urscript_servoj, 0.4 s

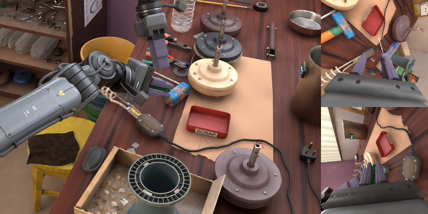R joints 51 31 -84 107 -4 -42 -40, 532 63 143, 67 56 -48, -17 -52 -84, 13. L joints 77 53 -88 117 -51 -17 -6, 503 125 173, 38 -42 -82, 37 -74 56, 45. Torso joints 488. Camera 642 -720 782, -11 74 -66, 97 23 9
servoj([0.8956, 0.5437, -1.4644, 1.8718, -0.0698, -0.7340, -0.7026]) # right
rq_move(221) # right
servoj([1.3483, 0.9298, -1.5339, 2.0443, -0.8882, -0.3043, -0.1106]) # left
rq_move(132) # left
set_torso([0.488])

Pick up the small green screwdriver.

servoj([0.8302, 0.3939, -1.0664, 1.7966, -0.9041, -0.8536, 0.2471]) # right
rq_move(254) # right
servoj([1.2917, 0.9434, -1.6940, 2.1642, -0.6942, -0.5631, -0.7173]) # left
rq_move(120) # left
